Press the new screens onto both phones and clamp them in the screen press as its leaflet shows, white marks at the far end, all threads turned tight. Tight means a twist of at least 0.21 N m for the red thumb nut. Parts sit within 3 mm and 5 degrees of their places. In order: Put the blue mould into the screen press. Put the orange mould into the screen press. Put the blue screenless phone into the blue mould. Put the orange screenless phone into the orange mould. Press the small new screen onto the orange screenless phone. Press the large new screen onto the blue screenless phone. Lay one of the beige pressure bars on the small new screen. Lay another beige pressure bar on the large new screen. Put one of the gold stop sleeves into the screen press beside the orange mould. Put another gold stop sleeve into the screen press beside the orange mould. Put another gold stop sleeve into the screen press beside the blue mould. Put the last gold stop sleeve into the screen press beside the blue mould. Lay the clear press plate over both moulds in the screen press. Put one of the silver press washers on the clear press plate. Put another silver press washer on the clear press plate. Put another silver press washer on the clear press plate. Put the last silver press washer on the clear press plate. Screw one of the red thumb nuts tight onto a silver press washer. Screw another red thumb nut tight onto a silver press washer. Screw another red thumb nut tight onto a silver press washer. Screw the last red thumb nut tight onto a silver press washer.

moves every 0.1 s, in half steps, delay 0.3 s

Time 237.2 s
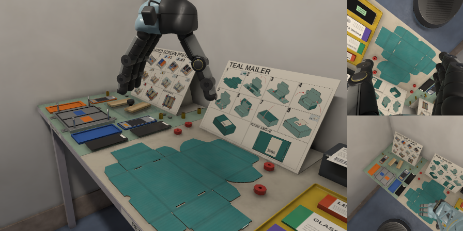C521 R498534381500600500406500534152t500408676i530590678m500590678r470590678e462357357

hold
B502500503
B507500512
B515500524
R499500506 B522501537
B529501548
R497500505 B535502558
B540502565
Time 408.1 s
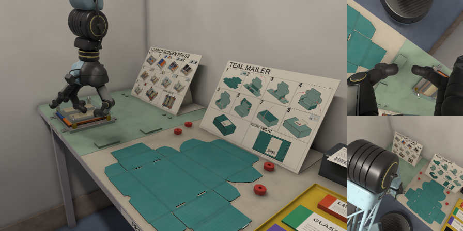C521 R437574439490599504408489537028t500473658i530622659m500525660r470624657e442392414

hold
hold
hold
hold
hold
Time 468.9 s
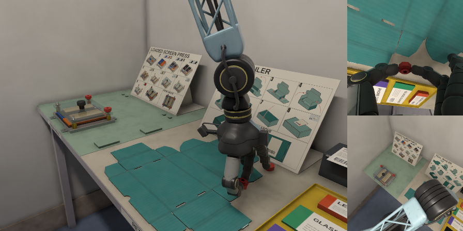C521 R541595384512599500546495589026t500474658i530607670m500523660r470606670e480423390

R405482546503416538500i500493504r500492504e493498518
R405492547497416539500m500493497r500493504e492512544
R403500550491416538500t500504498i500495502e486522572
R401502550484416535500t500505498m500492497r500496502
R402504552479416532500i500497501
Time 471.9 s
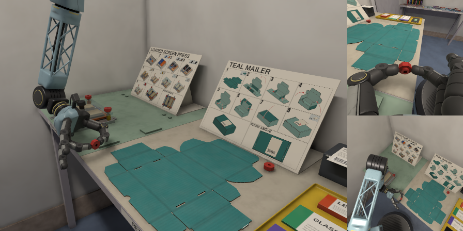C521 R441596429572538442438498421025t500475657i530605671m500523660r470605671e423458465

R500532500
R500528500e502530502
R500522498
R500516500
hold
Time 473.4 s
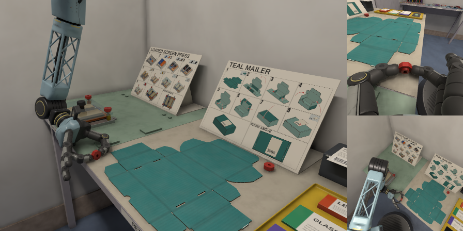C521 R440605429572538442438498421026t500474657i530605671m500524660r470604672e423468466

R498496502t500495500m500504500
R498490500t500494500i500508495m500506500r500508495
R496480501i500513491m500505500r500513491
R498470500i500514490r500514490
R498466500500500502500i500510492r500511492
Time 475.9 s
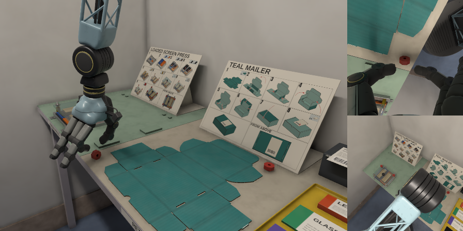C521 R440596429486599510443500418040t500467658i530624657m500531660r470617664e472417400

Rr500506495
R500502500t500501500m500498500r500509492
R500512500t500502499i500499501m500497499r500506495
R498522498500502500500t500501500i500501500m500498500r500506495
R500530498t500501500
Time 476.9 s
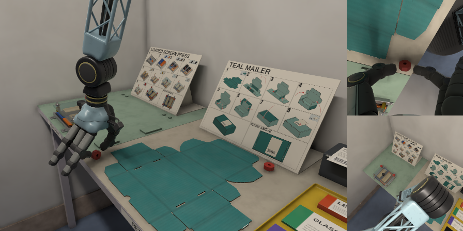C521 R439603429486598510442500419037t500469658i530624658m500529660r470625657e479426396

hold
hold
hold
Rt500502500m500498500
Rt500505500m500494500
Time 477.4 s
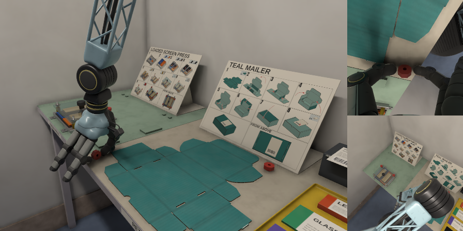C521 R439606429486598510442500419037t500469658i530624658m500529660r470625657e481430396

Rt500509500m500495500
Rt500509500m500495500
Rt500503500m500495500
Rt500497499i500500499m500497498
Rt500498498i500498502m500494497r500497502
Rt500502498i500494505m500492496r500493506
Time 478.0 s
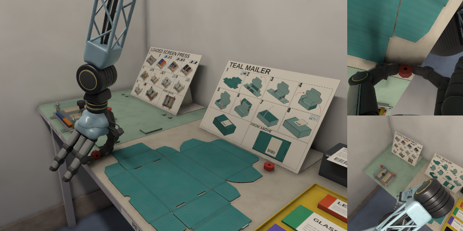C521 R440606429486598510442500419026t500475659i530624658m500525661r470625657e481430396

Rt500503498i500492506r500493506
R500496500t500505498i500491507m500493498r500492506
R500490500i500492506r500492506
R500484498i500492505r500492506
R500482498498500498500t500505499i500494504r500492505
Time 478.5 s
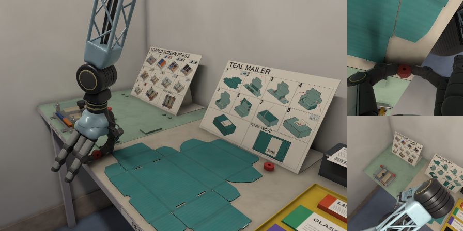C521 R439606429486598510442500419025t500473657i530615665m500521659r470617663e481430396

R500480500495500495500i500495503m500493497r500492505
R500478502490500488500i500494503r500492505
R498482502481500471500i500496502r500492504e450474574
R498486502470500459500i500496502e446492593
R496490503465500453500i500495502r500496502e450516596
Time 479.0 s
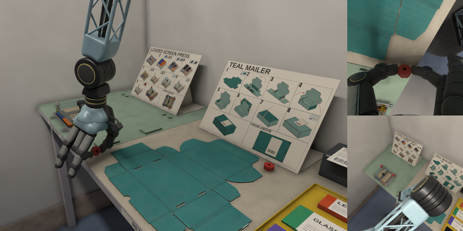C521 R440602429490599507442500419025t500474658i530605672m500522660r470605671e476424401

R498494502466500455500r500495502e445528603
R498500500468500457500
R498502502470498457500i500496502
R496504501470498455500
R498504500467500453500e409566618
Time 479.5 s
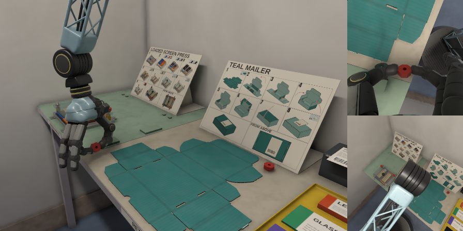C521 R441599429525595482442500419025t500474658i530598675m500522660r470596676e463426424

R500504500467500453500
R500504500465500451500
R500506500462500448500e398606601
R498508500462500444500
R500506498467500451500
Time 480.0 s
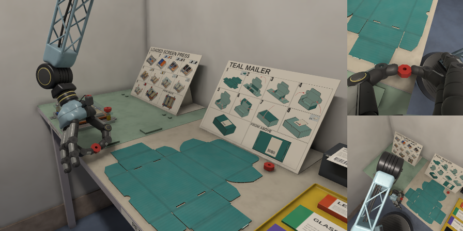C521 R442600428561567458443500418025t500474658i530595677m500522660r470595676e441441451

R500504498478498467500
R500502500489498484500
hold
R500500500500500498500
hold
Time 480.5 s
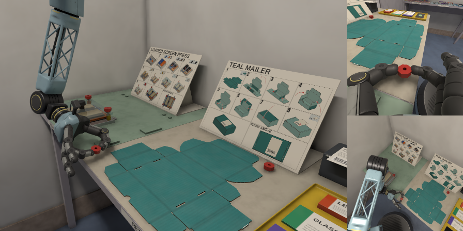C521 R442600428576538448443500418025t500474658i530594677m500522660r470595676e422462466

hold
R498508502
R497518505e506520499
R498522502e502522502
R500522500e500522502
R500516500
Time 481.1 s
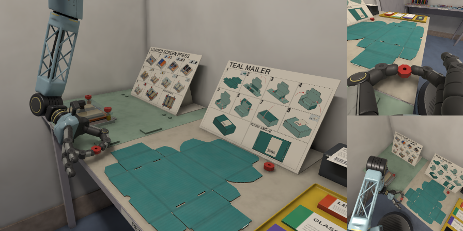C521 R442601428576538448443500418025t500474658i530594677m500522660r470595676e422465466

R498516500
R500506500
hold
hold
Rt500503499m500494498
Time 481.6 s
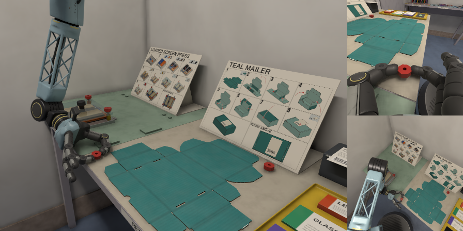C521 R442605429576537447443500418024t500474658i530594677m500522659r470595676e422468467

R500502500t500501500m500498500
R498502500t500499500m500501500
hold
R498500500t500499500
R498498500t500499500m500501500
R498492500t500497500m500503500
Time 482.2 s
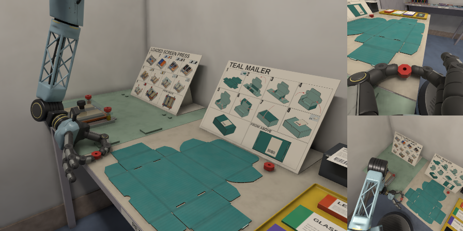C521 R441605429576538448443500418027t500473658i530594677m500523660r470595676e421469467

R498484500t500493501i500510495m500508500r500510495
R498474502t500494500i500517491r500519489
R498462502t500497500i500517490m500505500r500520488e505462495
R498440500503500504500i500516489m500501500r500518488e516432485
R500424498508500511500i500514490r500511492e529400470
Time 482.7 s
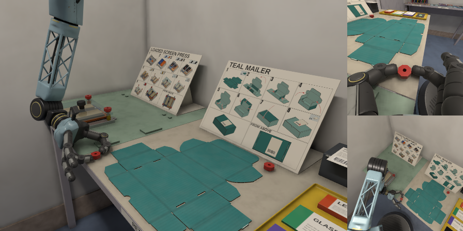C521 R441603429576538448443500418038t500468658i530603673m500529660r470603672e421466467

R500432500519500525500i500512491r500508493
R500454502527502540500r500505496
R502476500531502547500i500503497
R504488499533500549500e592394398
R502494500533500549500i500501499
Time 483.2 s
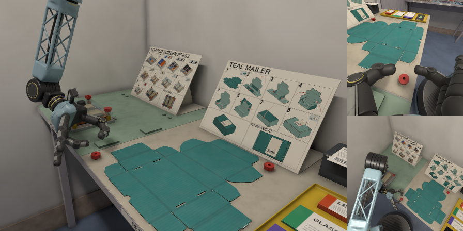C521 R440589430569555453444501417040t500467658i530624658m500531660r470623658e430441457

R504496499533500549500i500504496e570408394
R504496499533500549500e536408408
R502496502533500549500i500504496e516412420
R502498502533500549500e511424427
R504498499533500549500e520442427
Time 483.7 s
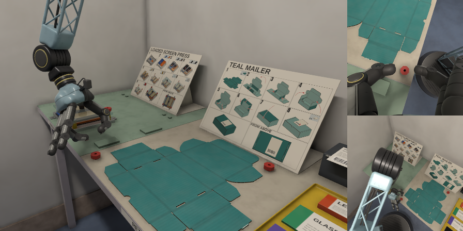C521 R440587430539588474443501418040t500467658i530622659m500530660r470625657e447417434

R504498497530500545500e532464427
R504498497522500533500
R502500498514500520500
hold
hold
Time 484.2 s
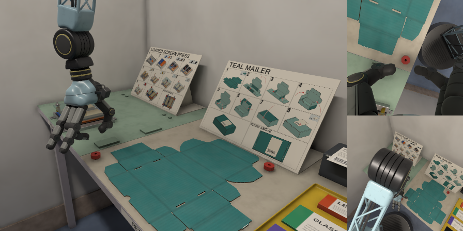C521 R440587430504600497443500418040t500467658i530622659m500530660r470625657e452404417

hold
hold
hold
Rt500497505i500501499m500504504r500497502
Rt500483515i500493505m500519514r500488509
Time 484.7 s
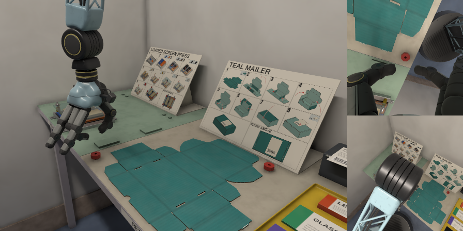C521 R440587430500600500443500418040t500467658i530622659m500530660r470625657e455404413

Rt500461520i500484511m500541519r500477515
Rt500451515i500475515m500551514r500472517
Rt500457504i500483509m500536505r500477512
Rt500474498i500492503
Rt500487497i500501498m500508498r500494503
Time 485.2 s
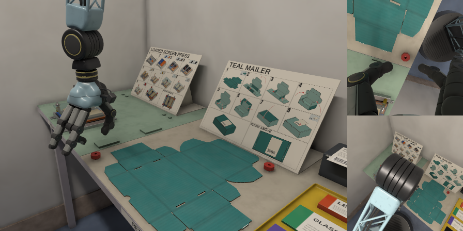C521 R440587430500600500443500418093t500443676i530608670m500559678r470609669e455404413

hold
Rt500499500i500500498m500502499r500498501
Rt500504500i500497498m500495500r500494501
Rt500508500i500493498m500491500r500491500
Rt500510500i500492498m500490500r500490500
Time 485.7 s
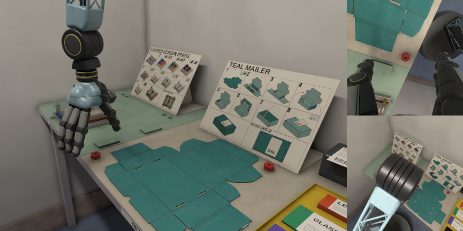C521 R440587430500600500443500418152t500408676i530589681m500589678r470591678e455404413

Rt500510499i500492498m500490499r500490499
Rt500509499i500491499m500490499r500490499
Rt500507499i500491499m500490499r500490499
Rt500507500i500490500m500489500r500490500
Rt500507500i500490500m500489500r500490500
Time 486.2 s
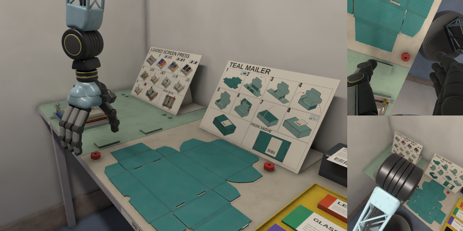C521 R440587430500600500443500418132t500420676i530578678m500575678r470577679e455404413

Rt500508500i500489500m500489500r500489500
Rt500508500i500489500m500489500r500488500
Rt500508499i500488500m500488500r500488500
Rt500509500i500488500m500488501r500488500
Rt500510500i500488500m500488500r500488500
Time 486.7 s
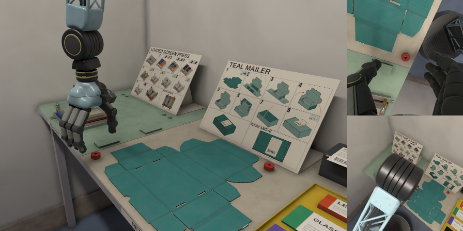C521 R440587430500600500443500418106t500430676i530562678m500559678r470561678e455404413

Rt500510500i500488500m500488500r500488500
Rt500510500i500488500m500488500r500488500
Rt500510500i500488500m500488500r500488500
Rt500510500i500489500m500495500r500495500
Rt500511500i500495500m500495500r500495500
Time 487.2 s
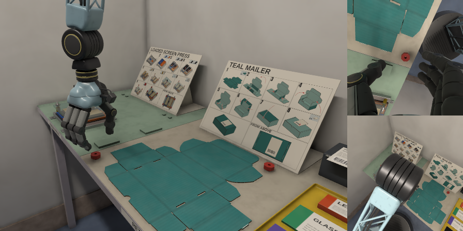C521 R440587430500600500443500418076t500442676i530545678m500542678r470543678e455404413

Rt500512500i500495500r500496500
Rt500512500
Rt500504500i500499500m500499500r500499500
Rt500509498i500494499m500495499r500494499
Rt500502500i500499500m500499500r500499500
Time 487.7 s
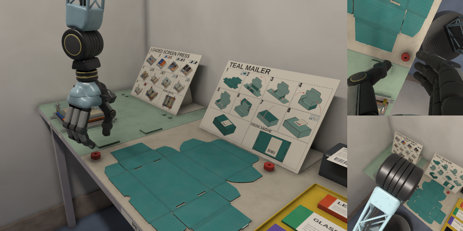C521 R440587430500600500443500418052t500457676i530533678m500532678r470533678e455404413

Rt500505500m500501500
Rt500507499i500498500m500498500r500498500
Rt500500501i500502500m500502500r500502500
R500502500t500501500
R498502500
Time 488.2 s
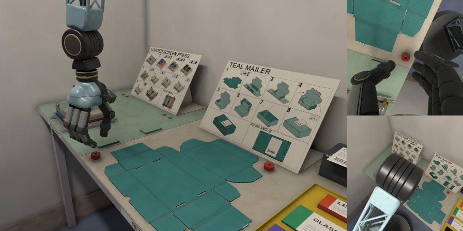C521 R440587430500600500443500418043t500464676i530530678m500531678r470530678e455404413

R496502501i500501500
R496502499
R496504499500502502500
R498504498
R498506500
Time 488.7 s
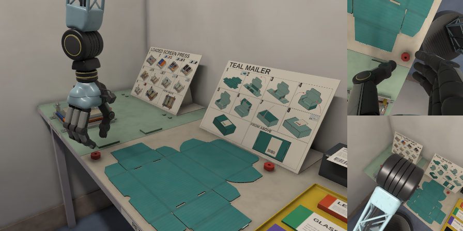C521 R439587430500600500443500418042t500466676i530532678m500532678r470532678e456405413

R498508500
R500508500
R500508498
R500508498
R500510500
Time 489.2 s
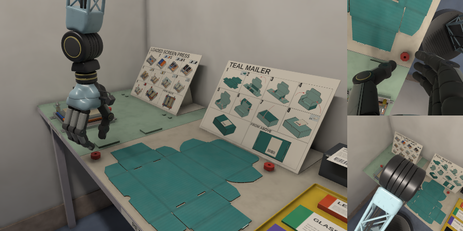C521 R439589430500600500442500418042t500466676i530532678m500532678r470532678e458407413

R500508502
R500508500
R500506500
R500506500
R500506500
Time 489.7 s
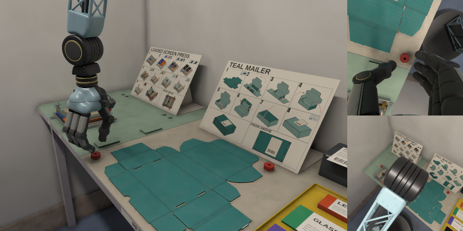C521 R439591430500600500442500418042t500466676i530532678m500532678r470532678e460409413

hold
R500502500
hold
R500502500
hold
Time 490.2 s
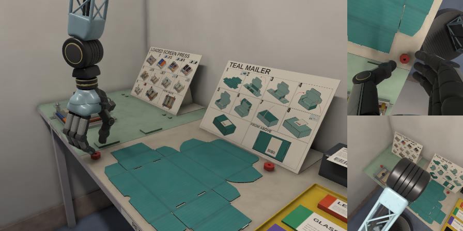C521 R439592430499600500442500418042t500466676i530532678m500532678r470532678e461411412

hold
hold
R500510500
R500520500
R500530500
R498532500
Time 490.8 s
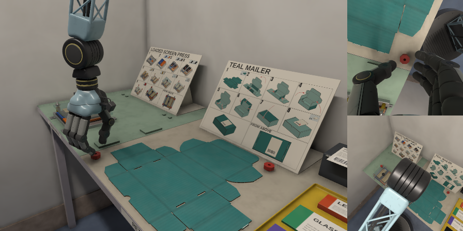C521 R439593430500600500442500418042t500466676i530532678m500532678r470532678e462412412

R498530500
R500526500
R500518500
R500512500
R500506500500498498500
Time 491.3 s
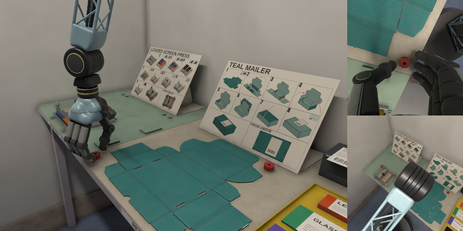C521 R439600430500600500442500418042t500466676i530532678m500532678r470532678e468421412

hold
hold
hold
Rt500503500i500497500m500497500r500497500
Rt500506500i500494500m500494500r500494500
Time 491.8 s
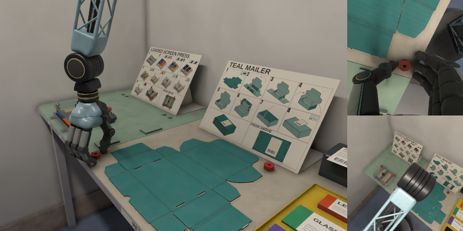C521 R439602430500600500443500418042t500466676i530532678m500532678r470532678e468422413

Rt500510500i500490500m500491500r500490500
Rt500501500i500500501m500501500r500500501
Rt500505499i500499500m500499500r500498500
Rt500509497i500497499m500496499r500496499
R500500498t500511497i500495499
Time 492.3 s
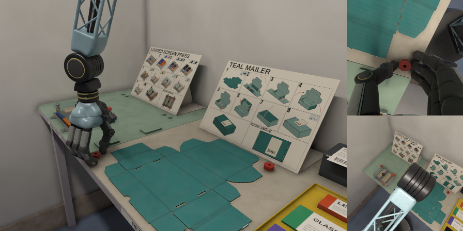C521 R439602430500600500443500418031t500472676i530525678m500526678r470525678e469422412

R498492500i500496499m500494499
R492478512m500494499r500497500
R480462526t500505499i500498499m500492498
R463448555500502500500i500498500r500498500e448448528
R445438579m500491498e423440544
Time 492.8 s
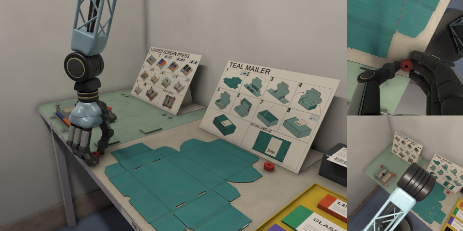C521 R438601431500600500443500418025t500478674i530521677m500527678r470522677e467421413

R433440593t500505499e403438560
R427444602i500499500m500491498r500499500e425456546
R422452607500502500500t500506499i500499500e456480528
R421462616m500490498r500498500e469500532
R415474625500502502500i500499500e467516544
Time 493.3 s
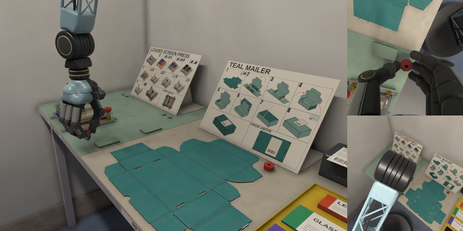C521 R425587450501600500442500418025t500478675i530520677m500526678r470520677e449407424

R416486619e470526550
R430494596t500507498i500498500m500489497e474528545
R458500560502502500500e476518535
R477500532e477504520
R494500509e485498509
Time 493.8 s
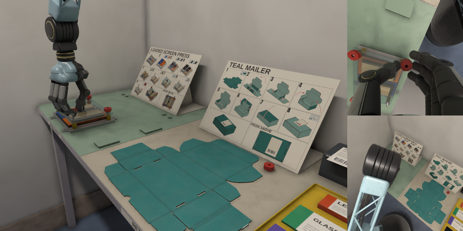C521 R405580478500600499441499419025t500478675i530518677m500526679r470518677e441411434

Rt500506498m500490497e494498503
R502500500t500505499i500501500m500491498
R500500500500500502500
Rm500490498
Rt500504498m500491497
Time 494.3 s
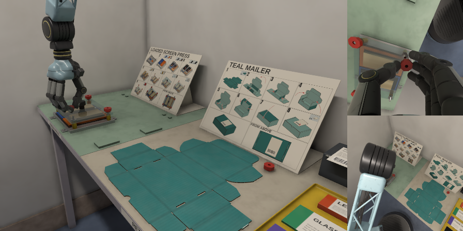C521 R402581482500600500440500420025t500478675i530517677m500526679r470518677e438411437

Rt500503499i500501501m500492498r500501501
R506506499r500501500
R513514496m500492498
R515518495
R508516497
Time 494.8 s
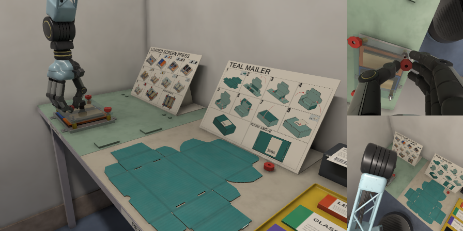C521 R402581482500600500440500420025t500477676i530519677m500526679r470519678e439412437

R502514500
R498514500
R498512502
R496510501
R498510500
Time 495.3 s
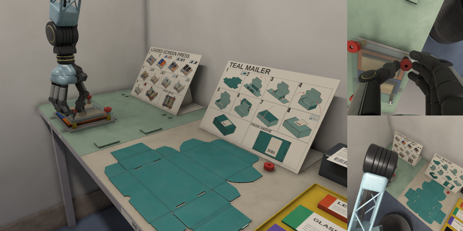C521 R404585482500600500440500420025t500477676i530519678m500526679r470519677e440414438

R500510500
R500510500500514500500
R500508500500538500500
R500506500500562500500
R502504498500582500500
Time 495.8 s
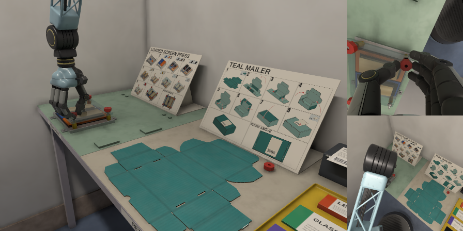C521 R404588482500600500438500422025t500477676i530519678m500526679r470519677e439416440

R502504498500594500500
R502502498500600500500e450482517
R502502498500602500500
R502502498500594500500
R500502498500580500500
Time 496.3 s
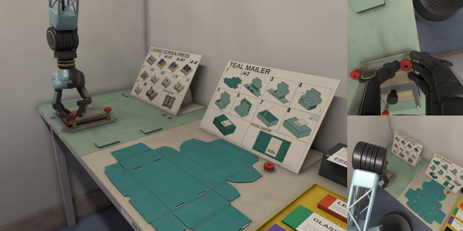C521 R404588482500600500402500480025t500477676i530519678m500525679r470519677e428412444

R500502498500554500500
hold
Rt500505498
Rm500492498
hold
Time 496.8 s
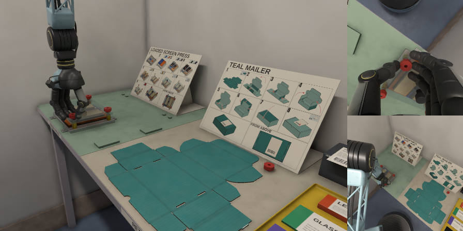C521 R404588481500600501407499537025t500477676i530519678m500525679r470519677e419409447

R491502496t500504499m500494499
R458500479498500500500t500501500m500498500
R424498471t500500501m500501500
R418498494t500502499i500501500m500503500r500501500
R443498535t500503499i500502500m500504500r500502500
R492500567t500499499i500505500m500504500r500504500
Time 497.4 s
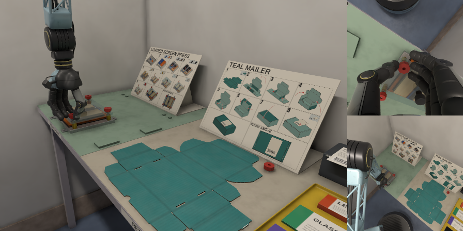C521 R395588477500600500407499537027t500473677i530519678m500524679r470519677e412408449

R526500575t500494500i500509501m500505500r500508501
R548500554500500500500t500491501i500510501m500506500r500509501
R556502518t500488501i500507500m500503500r500508501
R539500469t500493500
R510500433e486476490
